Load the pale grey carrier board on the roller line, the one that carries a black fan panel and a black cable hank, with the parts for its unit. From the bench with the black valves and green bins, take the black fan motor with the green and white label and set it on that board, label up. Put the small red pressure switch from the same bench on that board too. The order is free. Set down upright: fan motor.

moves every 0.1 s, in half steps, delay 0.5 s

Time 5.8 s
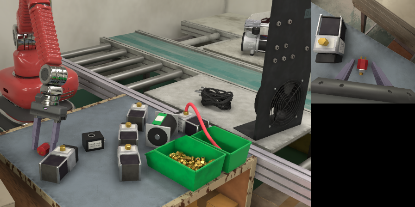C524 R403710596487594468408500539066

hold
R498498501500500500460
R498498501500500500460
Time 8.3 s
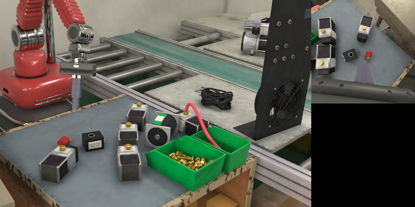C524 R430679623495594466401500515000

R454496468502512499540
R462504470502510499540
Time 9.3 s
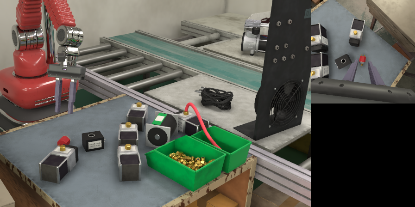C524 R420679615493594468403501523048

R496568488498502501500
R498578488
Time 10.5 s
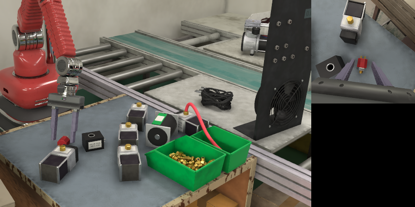C524 R419708610492594468403500523065

R500498500500500500460
R500498500500500500460
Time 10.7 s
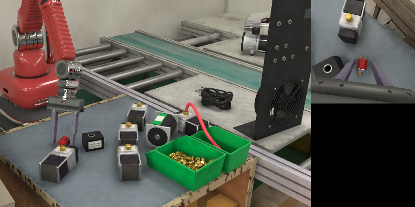C524 R419710610492594468403500523065

hold
R500496500500500500460
R500496500500500500460
R500496500500500500460
R499498503500500500463
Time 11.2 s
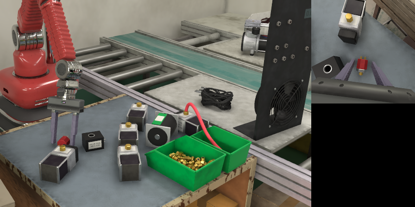C524 R419710610493594468403500523065

R499494503
R500476500
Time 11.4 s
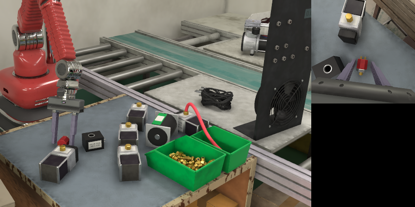C524 R419710610493594468403500523055

R500452500
R502422504
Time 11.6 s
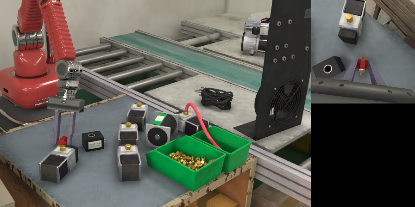C524 R419710610492594468403500523037

R506400508
R519394519500496500500
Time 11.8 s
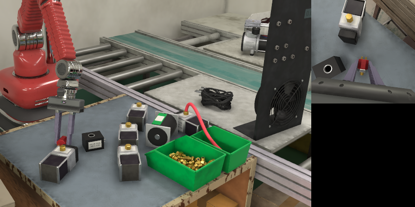C524 R419710610492594468403500523036

R536404535500494500500
R555428555500490500500
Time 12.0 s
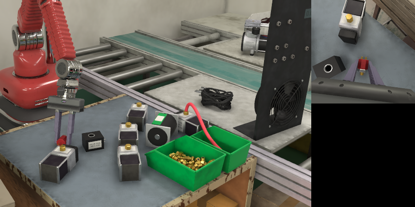C524 R419708610492594468403500523036

R567454569500484500500
R576478578500478500500
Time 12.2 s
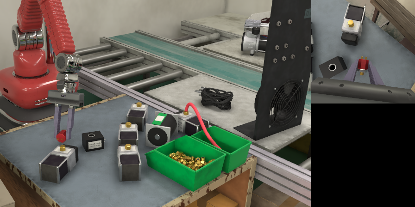C524 R419701610493594467403500523036

R580490580502476499500
R580498580502472499500
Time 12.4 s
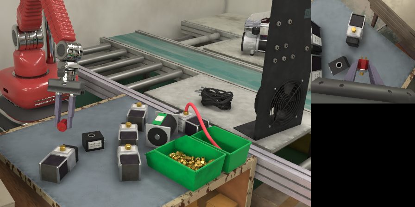C524 R422687613493594467402500521036

R580500580502470499500
R581502582500470500500
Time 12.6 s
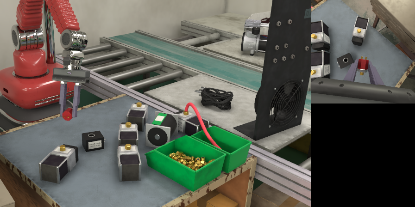C524 R426681617494594467402500519036

R583500581500468500500
R581498582502468499500
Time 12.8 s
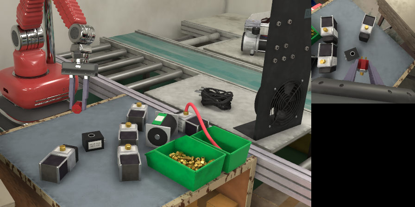C524 R436679628497594466400500509036

R580500580502470499500
R580500580502470499500
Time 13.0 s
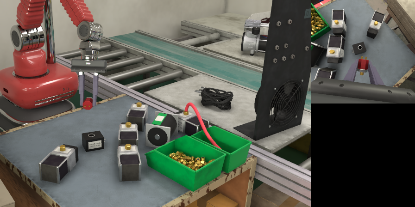C524 R443679634500594466400500501036

R581500582502468499500
R581500582502468499500
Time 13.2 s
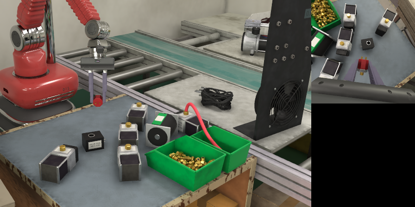C524 R454679645504594466401500487036

R581500582501470497500
R581498582501470497500
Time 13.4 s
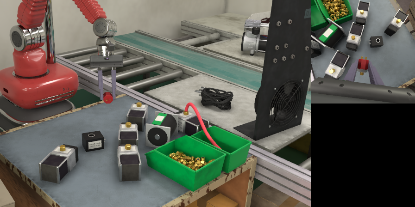C524 R460679651507594467402499478036

R579498583500468500500
R581500582500468500500
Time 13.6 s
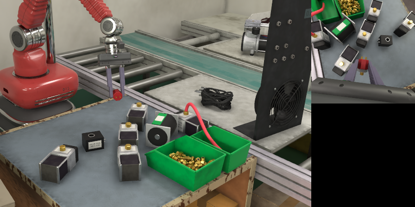C524 R471680662511594468406499465036

R579500583502470499500
R579498583502470499500
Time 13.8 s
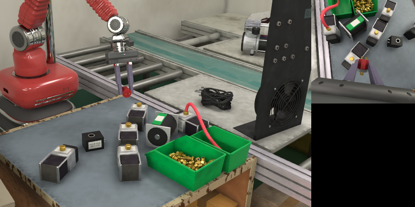C524 R477680668514594470410499457036

R579500583502468499500
R581500582501468497500
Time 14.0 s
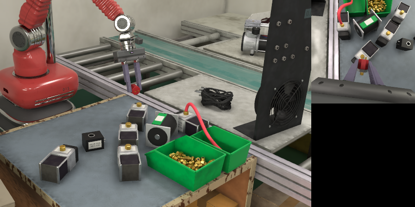C524 R488680679518594472417500445036

R581498582501470497500
R579500583500472500500
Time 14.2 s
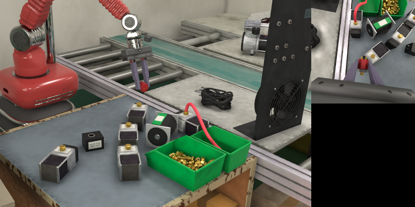C524 R494681686520594473422499438036

R576504582500474500500
R575518579501478497500
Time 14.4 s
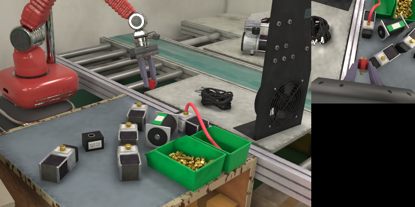C524 R505681697524594477431499428036

R568536571501482497500
R554564556502488499500
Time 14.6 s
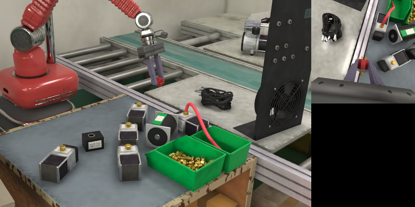C524 R514681705527594480440500420036

R536582540502492499500
R519576519
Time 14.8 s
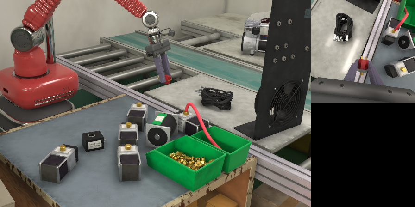C524 R520681712527594482446499416036

R505556506499498498500
R500528500
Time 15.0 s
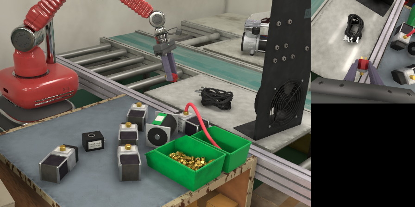C524 R528683720529594484454499411036

hold
hold
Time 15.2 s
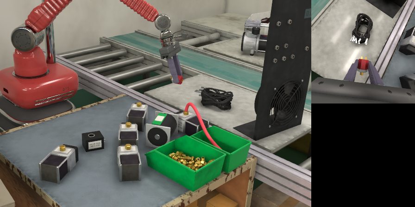C524 R535692728530595486459500409036

R498508501
R498522501
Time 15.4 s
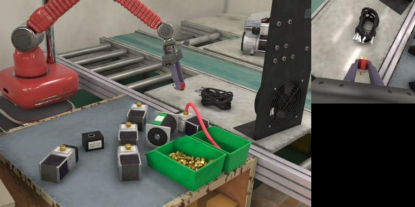C524 R537698729530594487460500408036

R500528500
R500522500
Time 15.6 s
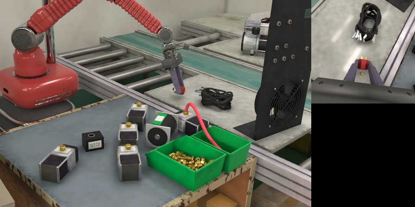C524 R537702730531594487460500408036

R500512500
hold
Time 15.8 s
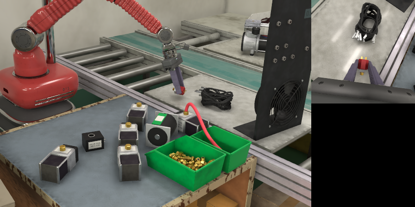C524 R537702729531594487460500408036

R498502501
hold
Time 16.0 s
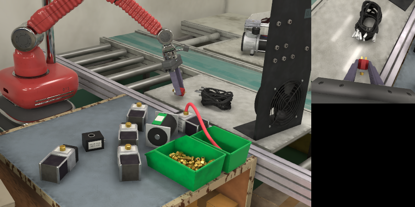C524 R537705730530594487460500408036

R498502501500500500540
R498500501500500500540
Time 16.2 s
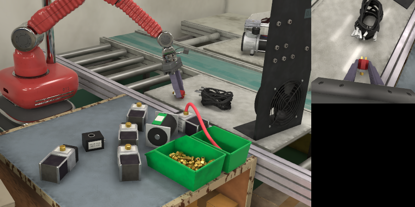C524 R537708730531594487460500408036

R498498501500500500540
R500498500500500500540
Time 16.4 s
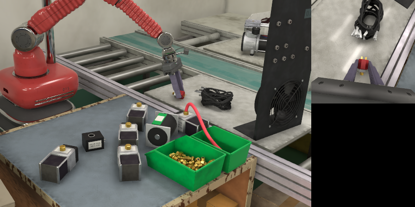C524 R537708729531594486460500408036

R500496500500500500540
R500498500500500500540
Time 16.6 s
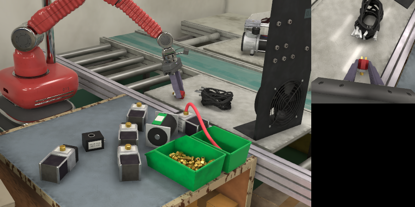C524 R537708730531594486460500408036

R498494501502500499538
R490476503
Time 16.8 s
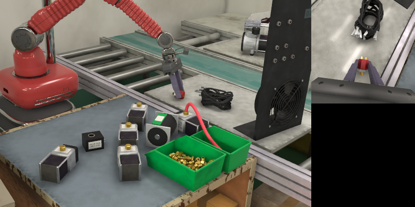C524 R537708730531594486460500408040

R483450507
R477422512498504501500
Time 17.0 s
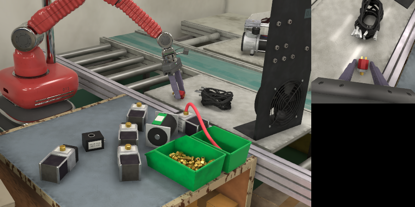C524 R537708730531594486460500408062

R470404511498508501500
R465396507500516500500
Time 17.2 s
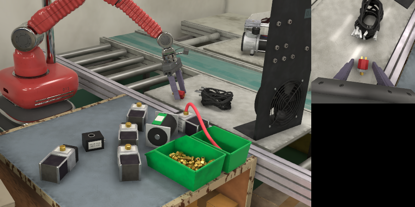C524 R537708730531594486460500408076

R466396495500526500500
R467408476500532500500
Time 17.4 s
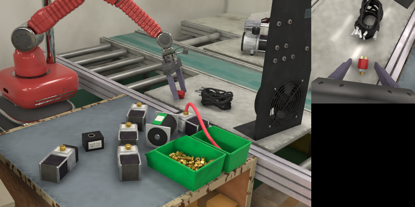C524 R536706730531594487460501408094

R470420459500536500500
R475440439500538500500
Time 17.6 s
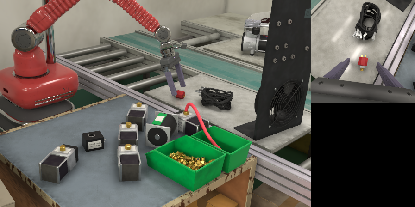C524 R533696731531594486458500409105

R481456424498538501500
R485474415498538501500
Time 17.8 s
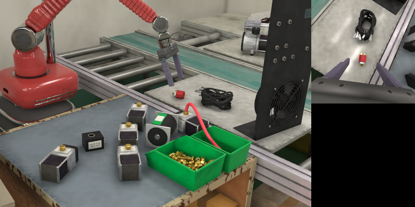C524 R529685732530594484452500412105

R490486411498538501500
R491494408500536500500
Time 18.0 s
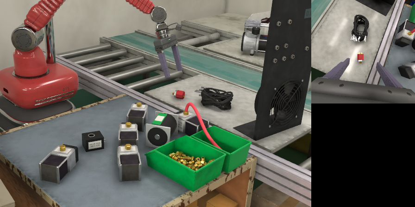C524 R527678730529594481444500417105

R491498408497536499500
R492498410497538499500
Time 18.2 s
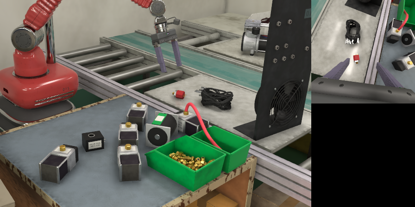C524 R524671723526594477433501425105

R494498411497538499500
R493498409498536501500
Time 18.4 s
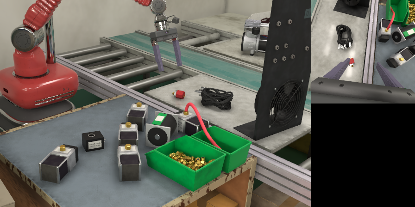C524 R522668712522594473421500438105

R492498410498536501500
R492498410497538499500
